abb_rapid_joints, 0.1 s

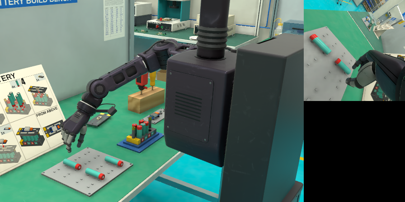R joints 89 25 -112 92 106 -32 -44, 489 39 63, 17 2 -99, -9 100 0, 17, tips 12 19 105, 13 60 106, 5 37 62, -9 34 55, -18 33 50. Torso joints 648. Base. Camera -317 674 605, 58 -74 -35, -78 -62 3
MoveAbsJ [88.5,25.3,-111.6,92.0,105.5,-31.9,-43.5], vmax, fine, tool0;
g_MoveTo 16.5;
Set_thumb [12.5,19.0,104.7];
Set_index [13.0,59.6,105.6];
Set_middle [5.4,36.6,62.1];
Set_ring [-8.6,34.2,55.0];
Set_little [-18.2,33.2,49.6];
Set_torso [647.9];
Set_base [0.0,0.0,0.0];

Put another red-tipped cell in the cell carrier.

MoveAbsJ [85.6,21.3,-110.9,87.0,106.1,-31.6,-45.7], vmax, fine, tool0;
g_MoveTo 16.7;
Set_thumb [12.6,19.3,104.6];
Set_index [12.9,60.0,105.6];
Set_middle [5.5,36.6,61.7];
Set_ring [-8.7,34.2,54.2];
Set_little [-17.6,33.3,49.0];
Set_torso [648.7];
